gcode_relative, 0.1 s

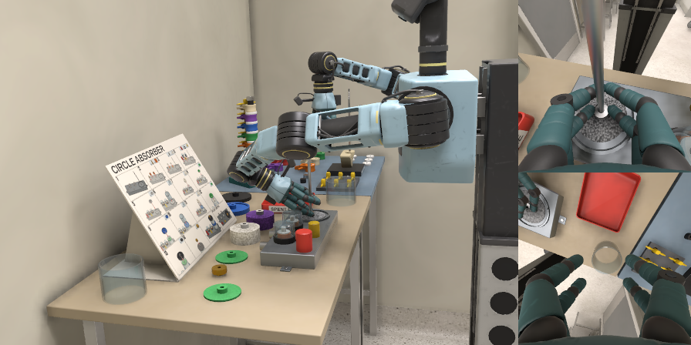R 364 -296 221, 0 1 -100, 42 -91 0, 54, tips 19 -35 131, 19 35 131, -19 34 131, -19 -35 131. L 360 -64 66, -82 -20 -54, -23 97 -1, 0, tips 18 7 130, 19 -6 130, -19 -21 132, -19 11 132. Base. Camera 69 1327 506, 29 -93 -23, -96 -29 -5

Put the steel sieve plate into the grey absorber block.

T1 G91 G1 X0.0 Y0.0 Z0.0 A0.0 B0.0 C0.0 S53.8
T2 G91 G1 X0.0 Y0.0 Z0.0 A0.0 B0.0 C0.0 S0.4
T2 M100 (index) 0.0 -1.9 -0.3
